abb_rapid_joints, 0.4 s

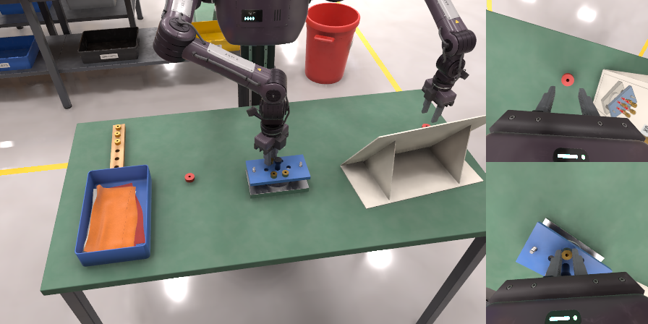R joints 88 7 -114 90 -65 -2 127, 415 17 945, -1 0 -100, -72 69 1, 20. L joints 82 111 -114 95 -58 1 -1, 206 606 935, 0 0 -100, 96 28 0, 46. Torso joints 865. Base. Camera 1329 -88 1872, -70 1 -72, 3 100 -1
T_ROB_R: MoveAbsJ [88.3,7.0,-114.2,90.3,-65.3,-1.5,127.2], vmax, fine, tool0;
T_ROB_R: g_MoveTo 19.5;
T_ROB_L: MoveAbsJ [81.5,111.1,-113.9,94.5,-58.1,0.7,-1.0], vmax, fine, tool0;
T_ROB_L: g_MoveTo 45.6;
Set_torso [865.1];
Set_base [0.0,0.0,0.0];

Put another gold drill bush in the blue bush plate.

T_ROB_R: MoveAbsJ [88.7,7.2,-113.8,90.9,-65.8,-1.4,127.8], vmax, fine, tool0;
T_ROB_R: g_MoveTo 34.5;
T_ROB_L: MoveAbsJ [81.5,111.2,-113.9,94.5,-58.0,0.7,-1.0], vmax, fine, tool0;
Set_base [-0.2,0.1,0.0];
